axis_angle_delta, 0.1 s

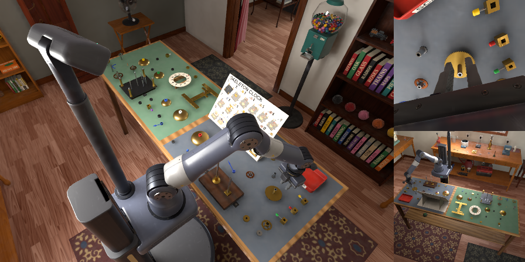R 547 -248 94, 0 0 -100, -19 -98 0, 23. Base. Camera -86 -423 1099, 38 52 -77, 80 -60 -1

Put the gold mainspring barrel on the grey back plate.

position: -0.7 0.4 0.0; rotation: 0.58 0.81 0.07 0.1
base: 0.0 0.0 0.0
